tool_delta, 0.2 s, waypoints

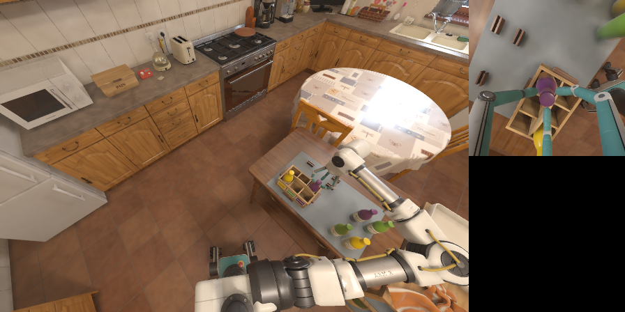R 463 797 346, -3 100 -1, -75 -3 -66, 38, tips 0 -25 199, 21 12 199, -22 13 200. Base. Camera 980, 0 84 54, 100 1 0

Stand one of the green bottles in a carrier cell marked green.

R522511462501501500501t500500500i500500500m500500500 B500500500
